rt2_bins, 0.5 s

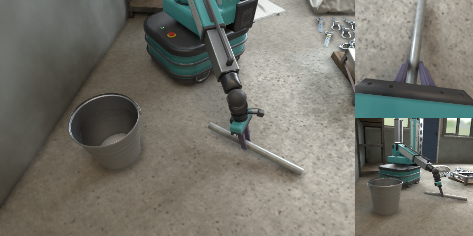R 242 710 46, -14 31 -94, 91 42 0, 34. Camera 797 1017 927, -34 -54 -77, -83 56 -3

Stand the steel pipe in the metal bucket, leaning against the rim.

0 152 121 198 72 114 174 209
